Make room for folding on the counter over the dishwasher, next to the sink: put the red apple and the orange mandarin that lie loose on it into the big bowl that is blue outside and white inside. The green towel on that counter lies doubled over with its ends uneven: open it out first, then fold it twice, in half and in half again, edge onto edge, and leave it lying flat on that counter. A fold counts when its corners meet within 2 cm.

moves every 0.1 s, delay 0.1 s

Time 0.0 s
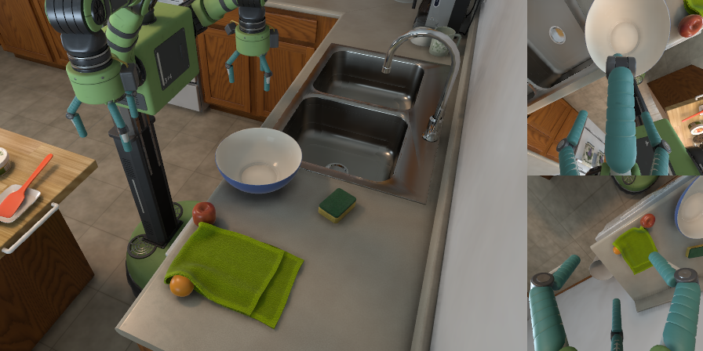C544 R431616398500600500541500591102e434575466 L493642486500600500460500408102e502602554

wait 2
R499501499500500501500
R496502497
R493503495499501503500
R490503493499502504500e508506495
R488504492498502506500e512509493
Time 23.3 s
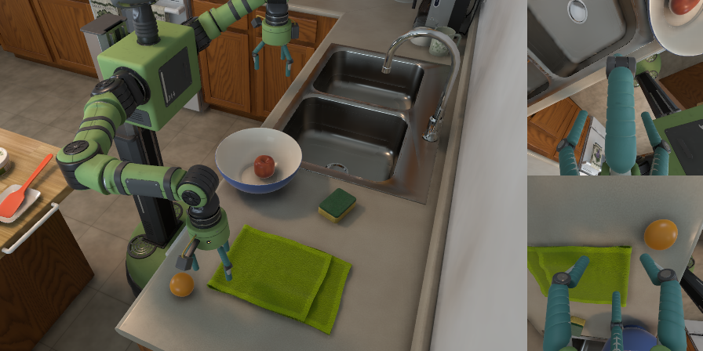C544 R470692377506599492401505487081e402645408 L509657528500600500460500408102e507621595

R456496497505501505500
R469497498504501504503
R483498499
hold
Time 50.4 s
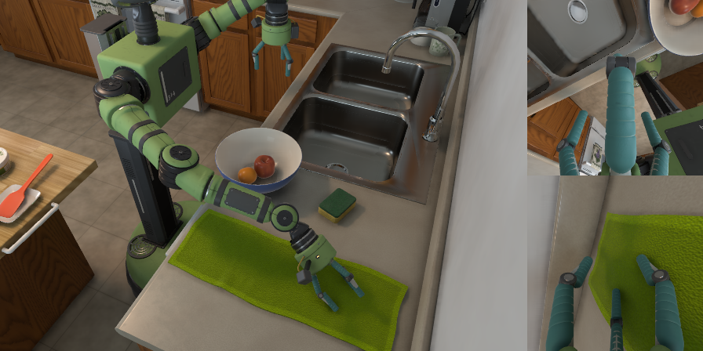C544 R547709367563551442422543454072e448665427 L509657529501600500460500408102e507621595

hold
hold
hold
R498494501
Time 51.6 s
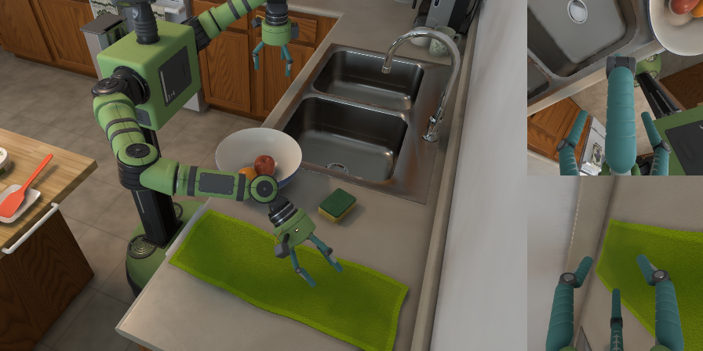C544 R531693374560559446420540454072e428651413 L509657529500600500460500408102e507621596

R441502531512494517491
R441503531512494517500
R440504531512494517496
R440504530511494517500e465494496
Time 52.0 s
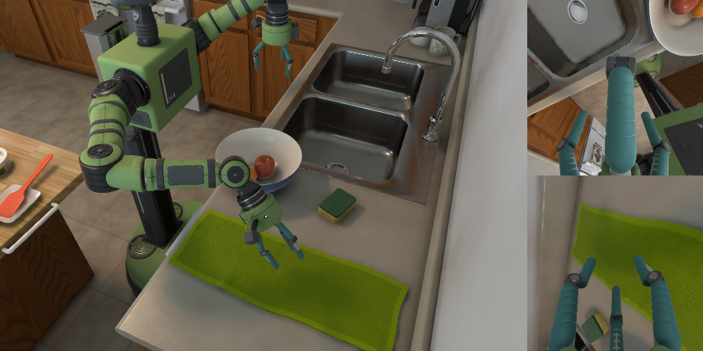C544 R510693385550576458417530453063e412648409 L509657528500600500460500408102e507621595

R440505531512494517497
R440504531512495517500
R440505531512495517496
R440504531511495517500
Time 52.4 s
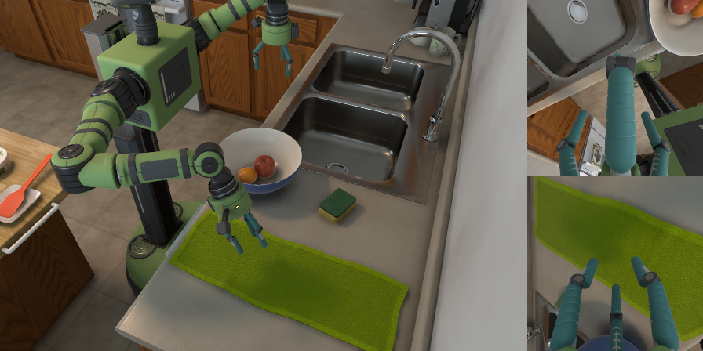C544 R489695396536589472415519451056e399647408 L509657528500600500460500408102e507621595

R441504531511494516497
R440504531511495516500
R441504530510495515497
R442504529510495514500
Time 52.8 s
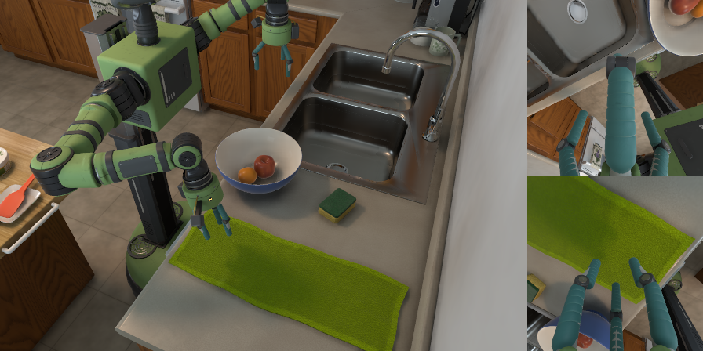C544 R468696406520597486415509448049e388649408 L509657528500600500460500408102e507621595

R446504527509495513500
R457503522508496511500
R469502516506498509500
R483501509504499506500
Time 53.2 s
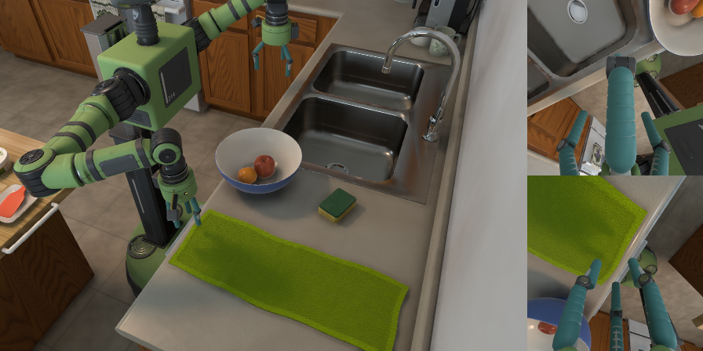C544 R449697416505600497417502444046e378652410 L509657528500600500460500408102e507621595

hold
hold
hold
R504508499500500499500
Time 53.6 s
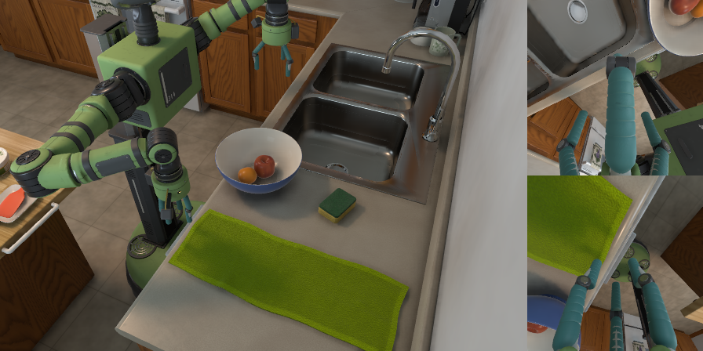C544 R445697418500600500418500443046e376653410 L509657528500600500460500408102e507621595

R508517498499501498500
R511527497498502497500
R511531496498502497500
R508528497499502497500
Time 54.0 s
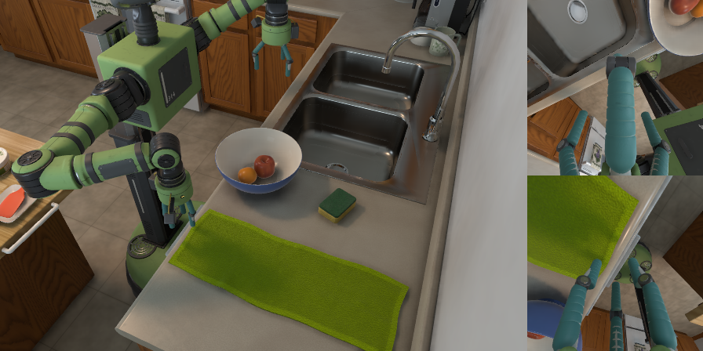C544 R447702417502600499417501444046e377653410 L509657528500600500460500408102e507621595

R505522498
R502517499
R501514500
R500509500
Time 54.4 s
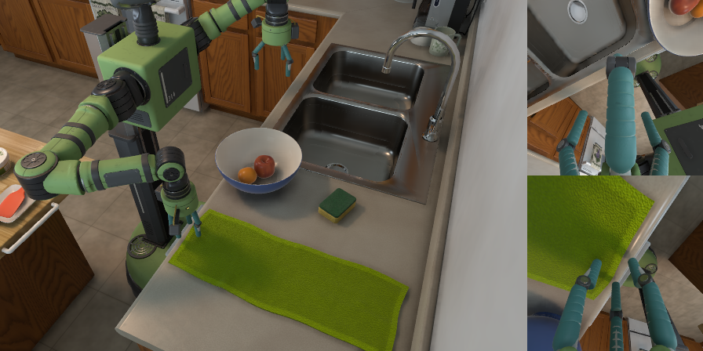C544 R449711416504600498416503445046e377654410 L509657528500600500460500408102e507621595

hold
hold
R500501500500500500487
hold
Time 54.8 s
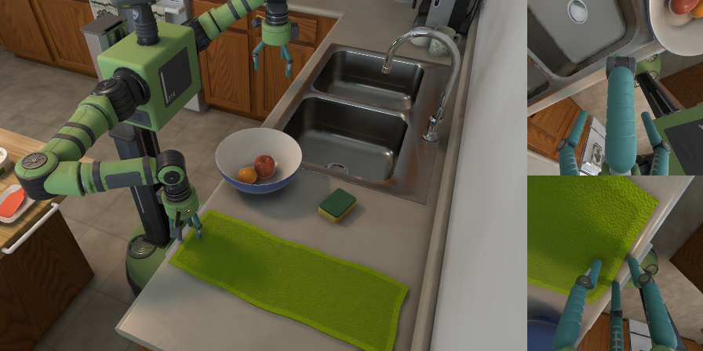C544 R449713416505600498416503445046e377655410 L509657528500600500460500408102e507621595

hold
hold
R499502500500500500490
hold
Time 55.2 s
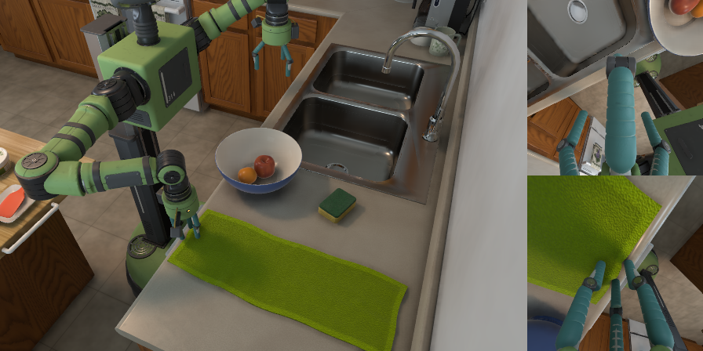C544 R450713416505600498416503445033e377655410 L509657528500600500460500408102e507621595

R498502500500500501497
hold
R499502500500500501490
hold
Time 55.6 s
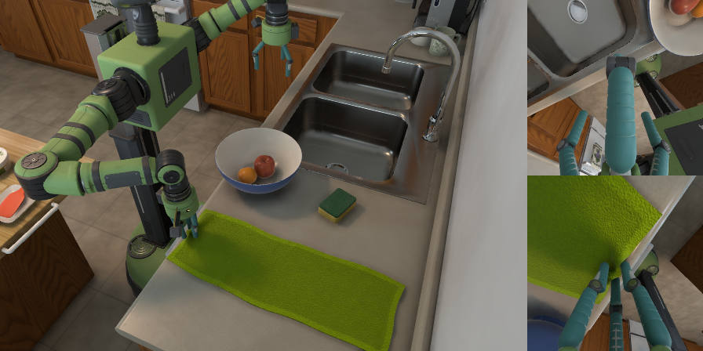C544 R450713416505600497416503445022e377655410 L509657529500600500460500408102e507621595

R499502500501500501497
hold
R499502500500500501494
R499503500500500500494
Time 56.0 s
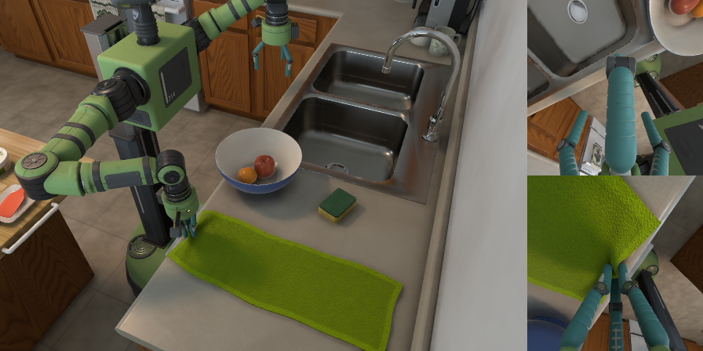C544 R450713416505600498416503445011e377655410 L509657528500600500460500408102e507621595

hold
hold
hold
hold
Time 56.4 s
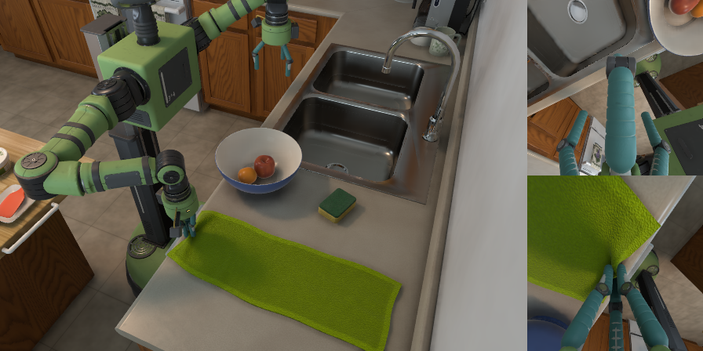C544 R450713416506600497416503445007e377655410 L509657529500600500460500408102e507621595

hold
R503494498499500500500
R508485496498500498500
R521474489495500495500e511492498
R534470483494501492500e518489496
R547475476492500490500e528486495
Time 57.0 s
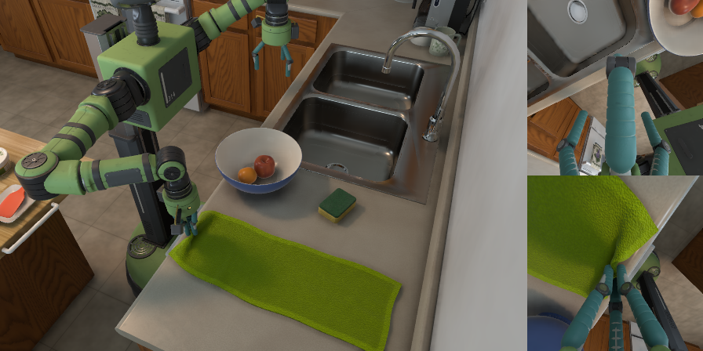C544 R452709415508600495416504445007e378654410 L509657528500600500460500408102e507621595

R555485472492500490500
R559494469491500490500
R561498469491500489500
R561499469491500488500
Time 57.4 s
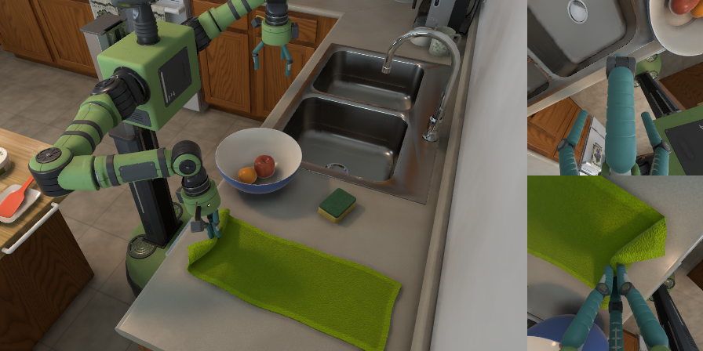C544 R470702406519597486417508445007e390649408 L509657528500600500460500408102e507621595

R560499469490500488500
R560499469490500488500
R561500469490500488500e540497504
R561500469491500488500
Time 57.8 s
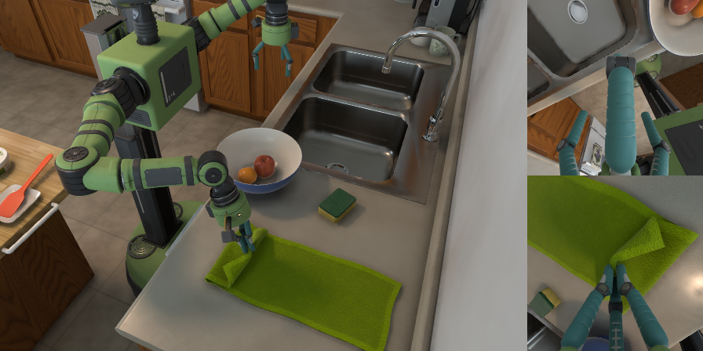C544 R492702395532591475418513444007e404648408 L509657528501600500460500408102e507620595

R561499469490500488500
R560500469490500488500
R560501470490500488500
R560504469490500488500
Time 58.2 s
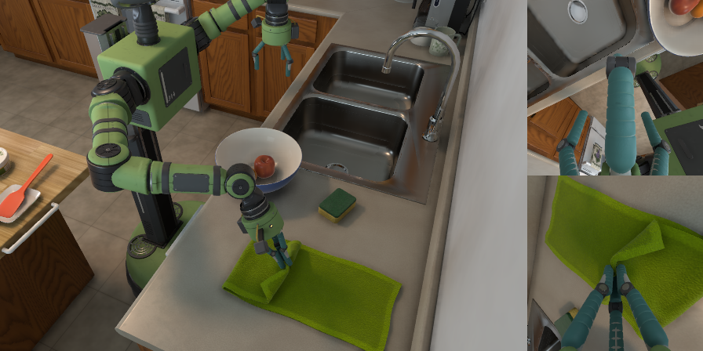C544 R514702384544583466421518442007e419649410 L509657528501600500460500408102e507621595

R559507470491500489500
R551513474492500490500
R541517479493500491500
R528519485494500493500
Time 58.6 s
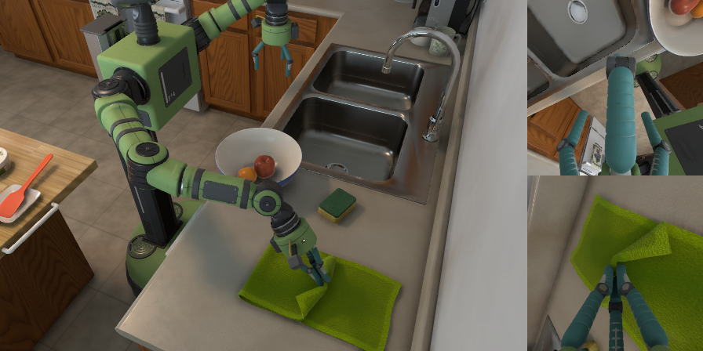C544 R534704374554573458423522440007e437654418 L509657528501600500460500408102e507621595

R519518489495500494500
R510515494
R503512498
R494507503501500502500
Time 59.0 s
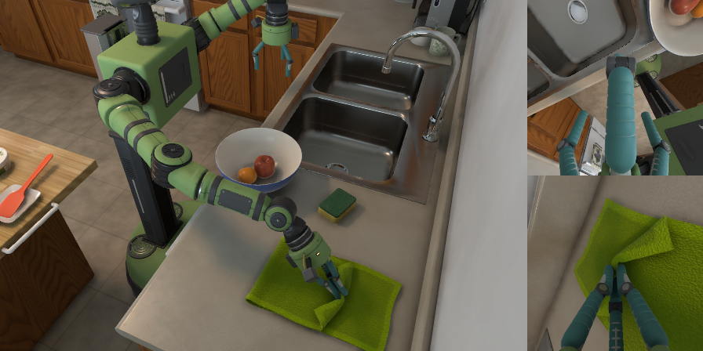C544 R542710369559566454425524439007e446661425 L509657528501600500460500408102e507621595

R484504507504500505500
R470503513507501510500
R459503519510501514500
R451503523512501517500e467480479
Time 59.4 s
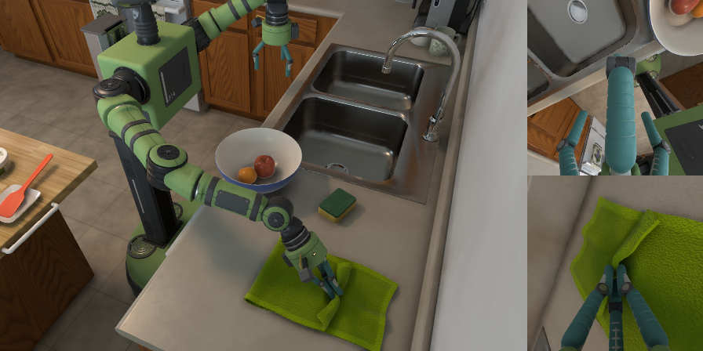C544 R538711372556570456424523440007e442660421 L509657529500600500460500408102e507621595

R447503524513500518500
R446503525514500518500
R447503525514500518500
R451503524513500517500
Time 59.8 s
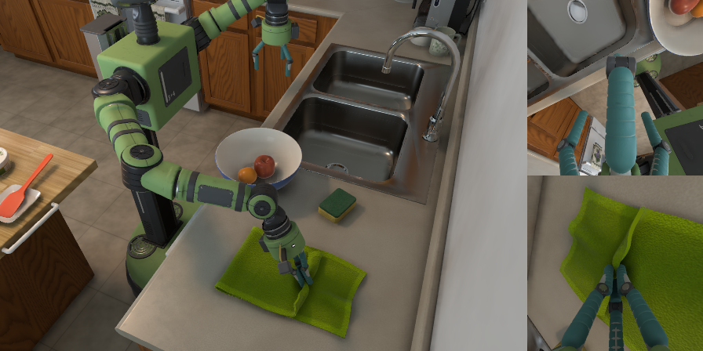C544 R521711379541585467419516443007e430653414 L509657528500600500460500408102e507620595

R456503521511500516500
R465503516509500513500
R474503512507500510500
R484503507505500506500
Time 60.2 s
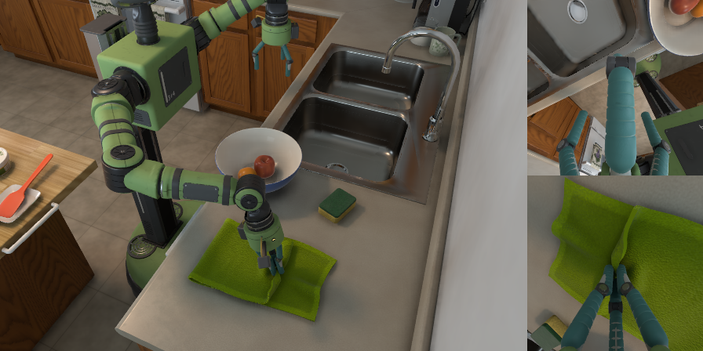C544 R505711387524594478417509445007e423651411 L509657528500600500460500408102e507620595

R492503504
hold
hold
hold
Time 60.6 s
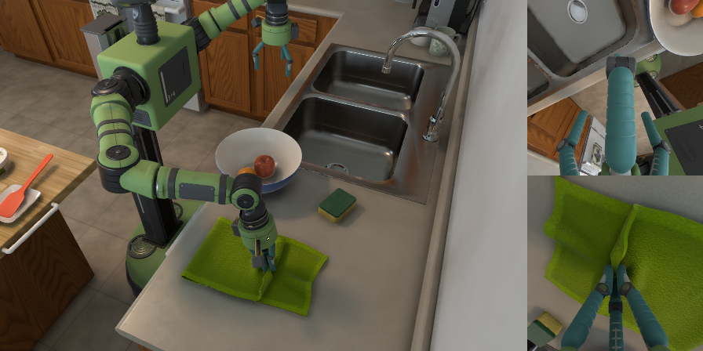C544 R502712389520596482417507445007e421651411 L509657528500600500460500408102e507620595

hold
R503495499501499501500
R508487497501498502500
R518476494500496502500
R527470493500495501500
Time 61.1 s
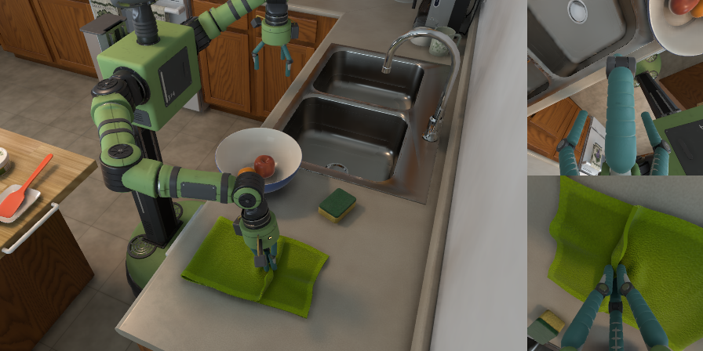C544 R503709388519597483417506444007e423650411 L509657528500600500460500408102e507620595

R533475492500495501500
R533486492500496501500
R528496492500497501500
R521500492
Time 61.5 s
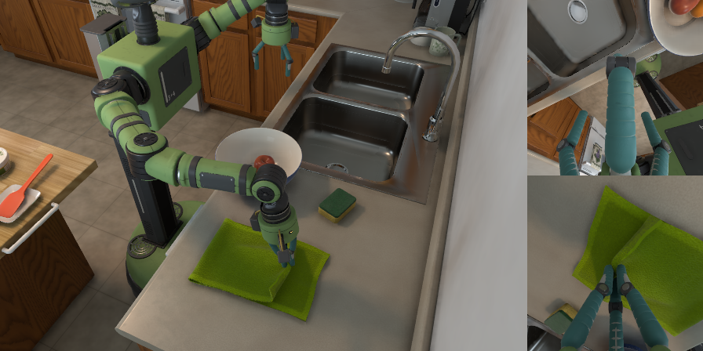C544 R514701385519597484421505439007e436648418 L509657528501600500460500408102e507620595

R512501494
R505500497
hold
hold
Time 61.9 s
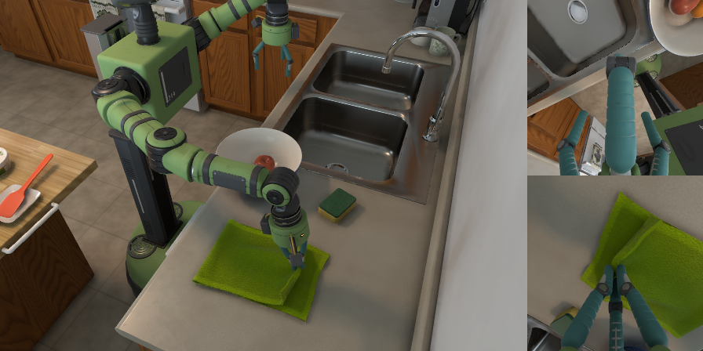C544 R518701384519597485421505438007e445649424 L509657528500600500460500408102e507620595

hold
hold
hold
R500500500500499500500
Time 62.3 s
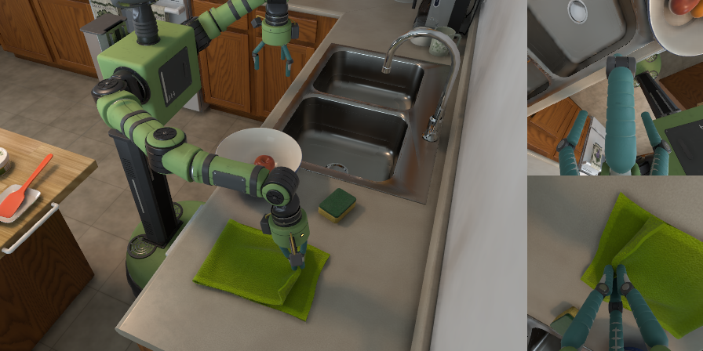C544 R518701384519597484421505439007e445649424 L509657528500600500460500408102e507620595

hold
hold
R504500498499500499500
R508500496497500497500
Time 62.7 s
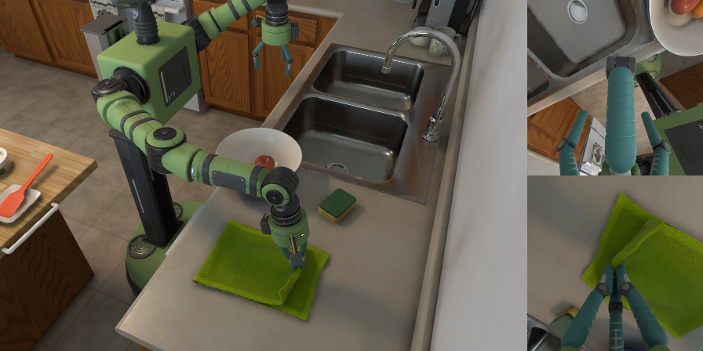C544 R518701384519597485422506438007e445649424 L509657528500600500460500408102e507620595

R511500495496500496500
R510500495496500496500
R507500497
hold
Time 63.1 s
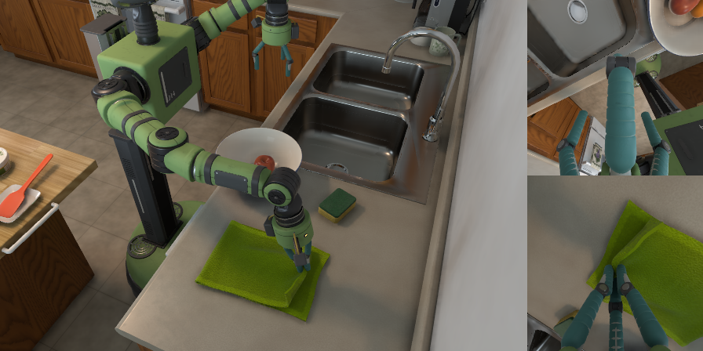C544 R522701382523595480422506438007e446649425 L509657528500600500460500408102e507620595

R501500500500500499500
hold
hold
hold
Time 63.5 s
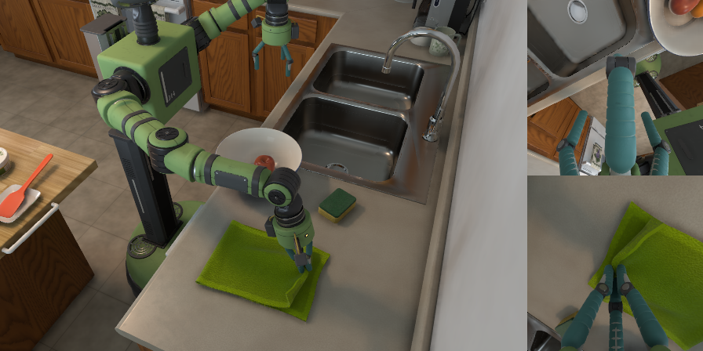C544 R522701382524595480422507438007e446649424 L509657528500600500460500408102e507620595

R501498499500500500508
R503495499500500500534
R506493498
R506491498
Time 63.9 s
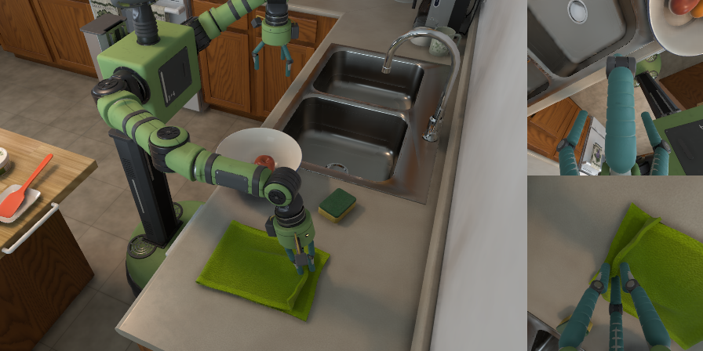C544 R523700381524595480422507438029e447649425 L509657528500600500460500408102e507620595

R500488501
R491485505
R477485510501500502500
R466486515502500503500
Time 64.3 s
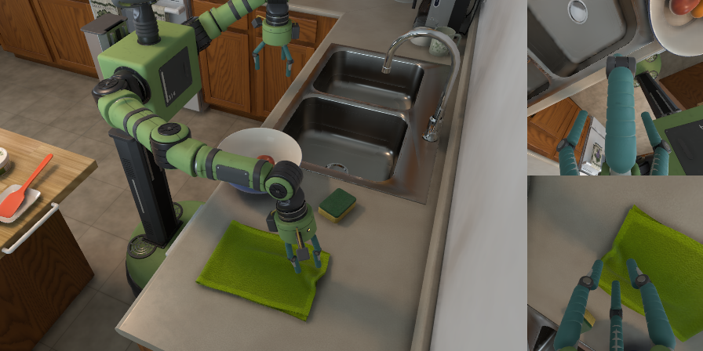C544 R522696382524595480422507438041e447647426 L509657528500600500460500408102e507620595

R456492520504501504500
R449497524506501506500e448491474
R443503527507501508500
R441505528508501509503
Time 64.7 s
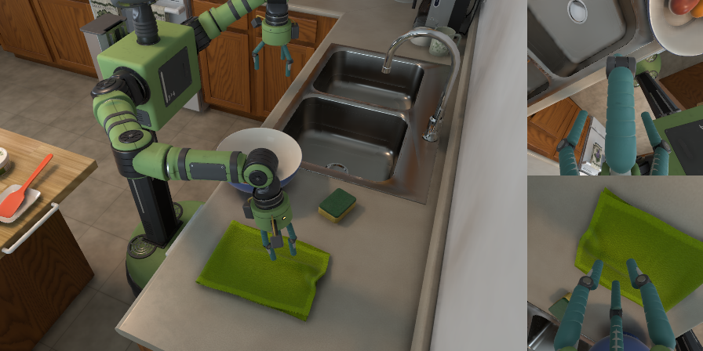C544 R507693389519597484421505439041e430644415 L509657528500600500460500408102e507620595

R440507528508501509500
R441506528508501508500
R443507527508501508500
R445506526508501508500
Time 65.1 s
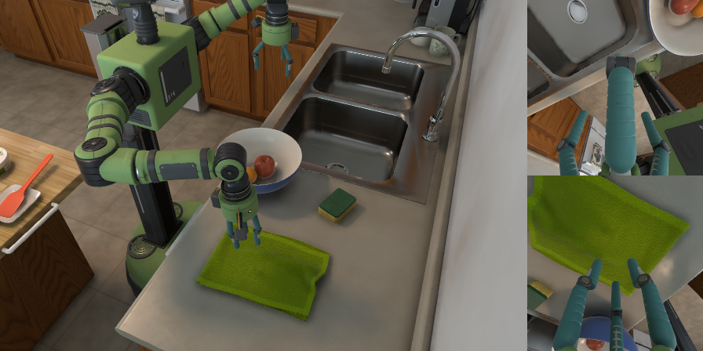C544 R486695399509599492420503440044e413644409 L509657528500600500460500408102e507620596

R454506522506501508500
R465504517505501506500
R479503511
R490501505502500502500
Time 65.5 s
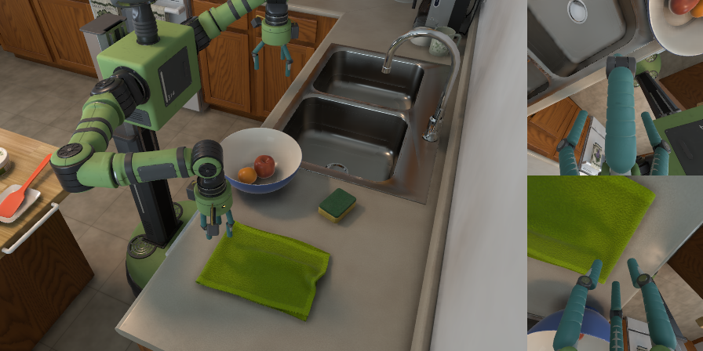C544 R470697406502600498419500441044e401646408 L509657528500600500460500408102e507620596

R497501502
R500500500501500501500
hold
R500500500
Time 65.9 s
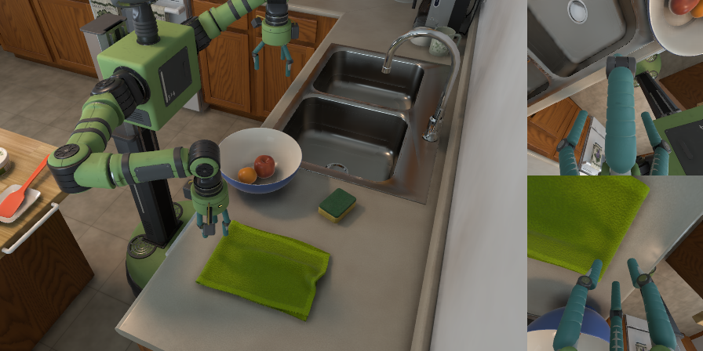C544 R469697407500600500419500441044e399647407 L509657528500600500460500408102e507620596

R500500500500500500497
R505500498500500499497
R513500494499499497492
R526499487498499495500e517495501
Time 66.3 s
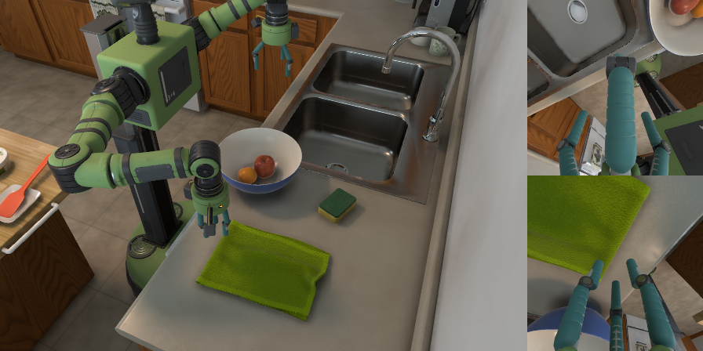C544 R470697406501600500419501441038e399647407 L509657528500600500460500408102e507620596

R539499480496499492493e524494502
R549498475495499490500e531495503
R555499473495499489493e535497505
R558500472495499489500e539500507
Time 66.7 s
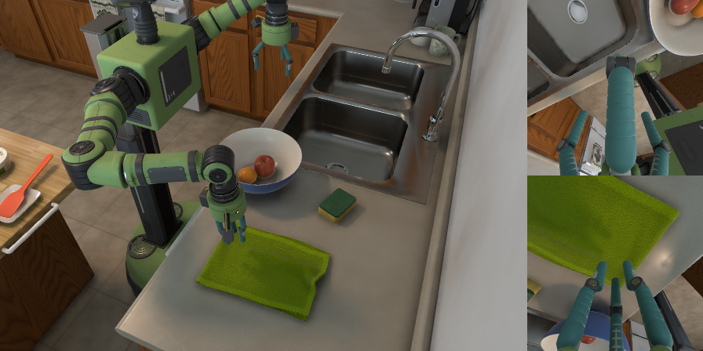C544 R483697400510599496420506440026e407645408 L509657528501600500460500408102e507620596

R559502471495498488494e540501509
R559504472494498488500
R559507473494498487500
R556513476495499488500
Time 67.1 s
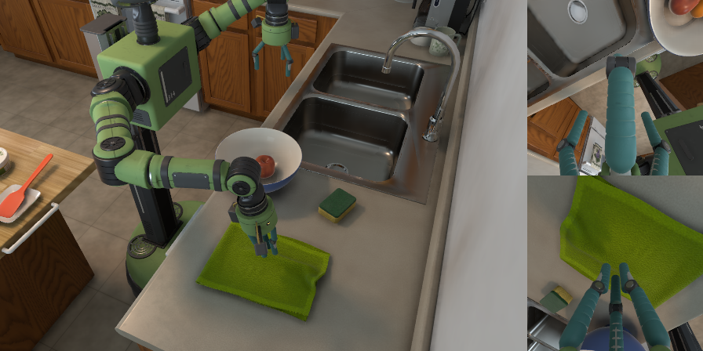C544 R504698390523597491423513438016e421645411 L509657528501600500460500408102e507620596

R550520479496499491500
R538525485
R524526491498500497500
R511523495
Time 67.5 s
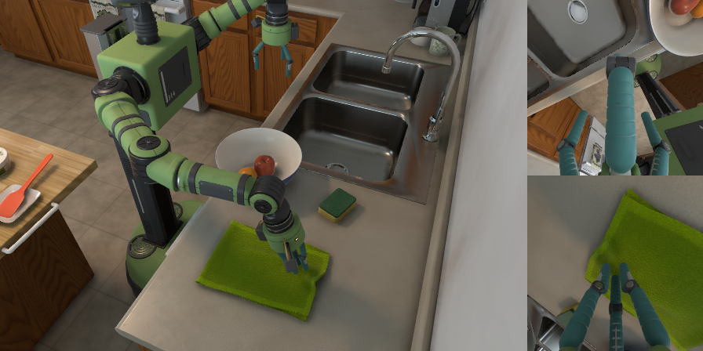C544 R521705383532594488425518436016e437650418 L509657528501600500460500408102e507620596

R503520498499500499510
R501513499
R502507499500500500520
R503501499
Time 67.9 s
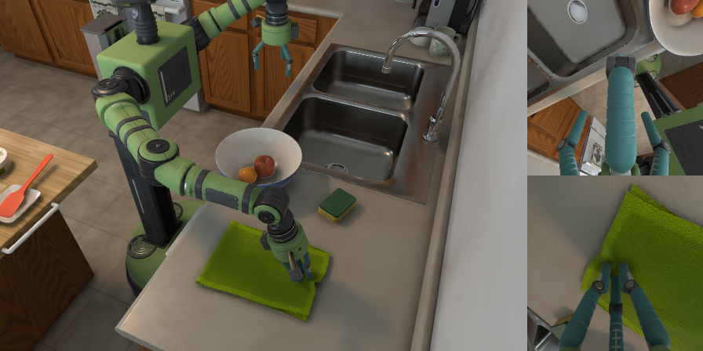C544 R522711382533593487425518436016e440654420 L509657528501600500460500408102e507620596

R504500499500500500531
R504500499
R504500499
R502501499
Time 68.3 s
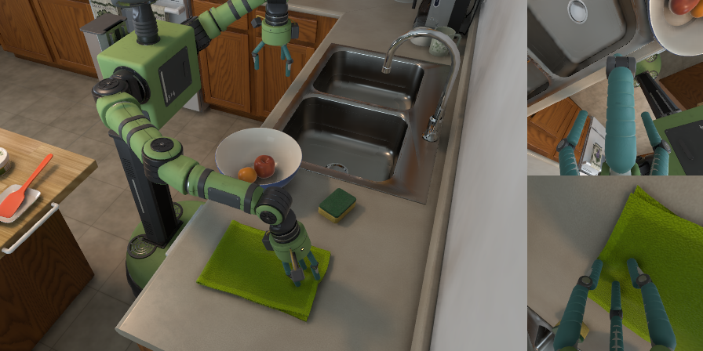C544 R524711382534593487425518436046e442654421 L509657528500600500460500408102e507620596

hold
R500496499
R500489500
R495476502
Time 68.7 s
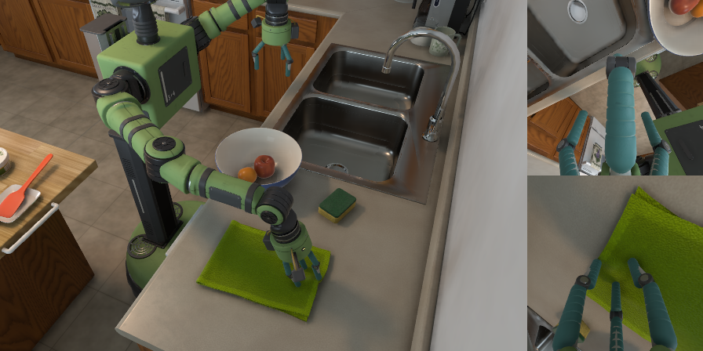C544 R524710382533593487425518436047e443654422 L509657528500600500460500408102e507620596

R488465505501501502500
R475464510502501504500
R461473517503501507500
R450486522504501509500
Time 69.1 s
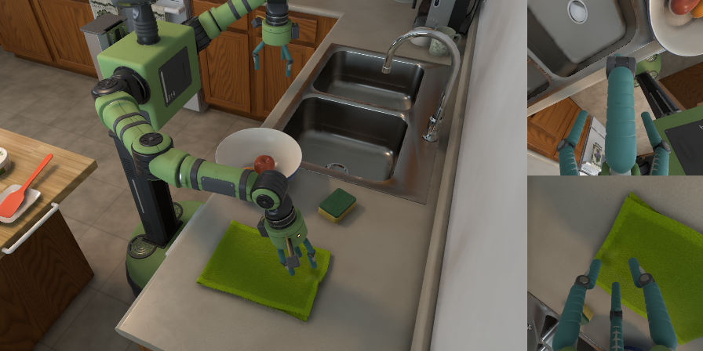C544 R519699384531594488424517437047e438649419 L509657528500600500460500408102e507620596

R445495524505501510500
R444499524505501510500
R444501525505501510500e459496487
R443502526505501511500e459498490
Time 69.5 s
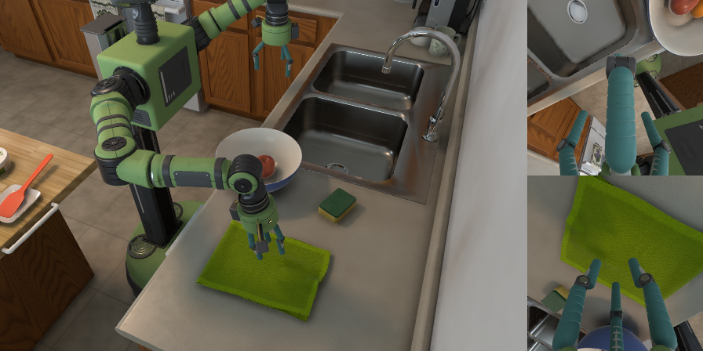C544 R500696392520598492422511439047e422645412 L509657528500600500460500408102e507620596

R443502526505501511497e462500492
R445502525505501510500e463501494
R449502523504501510500
R457502519504501509500
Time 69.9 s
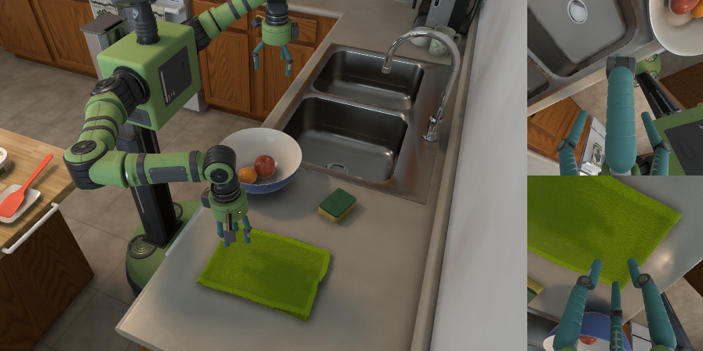C544 R480697401508600497420504440044e407645408 L509657528500600500460500408102e507620596

R468502514503501507500
R480502509
hold
R497500501501500501500
